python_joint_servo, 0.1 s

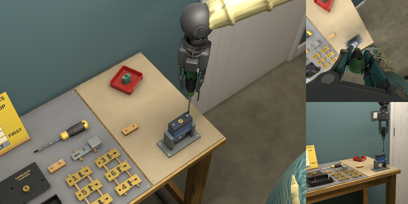R joints 137 8 68 107 -46 -69 112, 533 184 304, 0 -1 -100, -52 -85 0, 31. Torso joints 612. Camera -180 530 1262, 57 -18 -80, -31 -95 0
arm.servo_j([2.398, 0.139, 1.185, 1.867, -0.799, -1.202, 1.954])
arm.gripper.move(0.031)
torso.move(0.612)

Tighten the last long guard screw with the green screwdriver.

arm.servo_j([2.312, 0.169, 1.274, 1.866, -0.884, -1.277, 1.522])
arm.gripper.move(0.017)
